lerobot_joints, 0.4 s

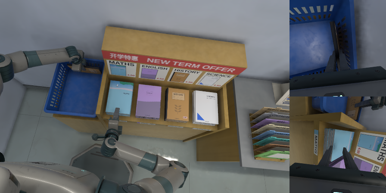R joints 16 32 -78 130 152 86 -16, 437 -82 214, 78 10 -61, 61 7 79, 40. L joints 66 27 -102 65 67 -54 -34, 720 234 116, 21 2 -98, 97 11 21, 11. Torso joints 870. Base. Camera 194 -207 1248, 35 -1 -94, 21 -97 9
{"right_j1.pos": 16.0, "right_j2.pos": 32.2, "right_j3.pos": -78.2, "right_j4.pos": 129.9, "right_j5.pos": 151.9, "right_j6.pos": 85.5, "right_j7.pos": -16.3, "right_grip.pos": 31, "left_j1.pos": 66.1, "left_j2.pos": 27.0, "left_j3.pos": -101.6, "left_j4.pos": 65.3, "left_j5.pos": 66.8, "left_j6.pos": -53.9, "left_j7.pos": -33.5, "left_grip.pos": 9, "t1.pos": 869.7, "forward.pos": 0.0, "left.pos": 0.0, "turn_left.pos": 0.0}

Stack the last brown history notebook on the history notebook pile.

{"right_j1.pos": 10.7, "right_j2.pos": 33.3, "right_j3.pos": -79.4, "right_j4.pos": 131.6, "right_j5.pos": 139.7, "right_j6.pos": 83.0, "right_j7.pos": -9.7, "right_grip.pos": 31, "left_j1.pos": 66.8, "left_j2.pos": 28.0, "left_j3.pos": -101.6, "left_j4.pos": 68.0, "left_j5.pos": 66.1, "left_j6.pos": -54.9, "left_j7.pos": -31.9, "left_grip.pos": 0, "t1.pos": 869.7, "forward.pos": 0.0, "left.pos": 0.0, "turn_left.pos": 0.0}
